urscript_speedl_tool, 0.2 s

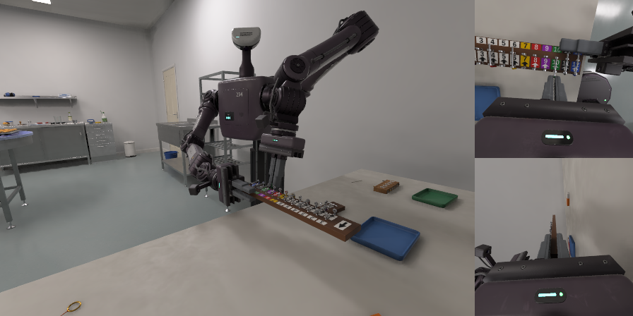R 26 211 510, 58 0 -81, 4 100 2, 12. L 93 191 538, -18 97 -14, -60 0 80, 2. Camera 295, 0 23 97, 100 2 0

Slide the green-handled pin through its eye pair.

speedl(in_tool([0.000, 0.000, 0.000, 0.00, 0.00, 0.00]), a=5) # right
rq_move(255) # right
speedl(in_tool([0.000, 0.000, 0.000, 0.00, 0.00, 0.00]), a=5) # left
rq_move(245) # left
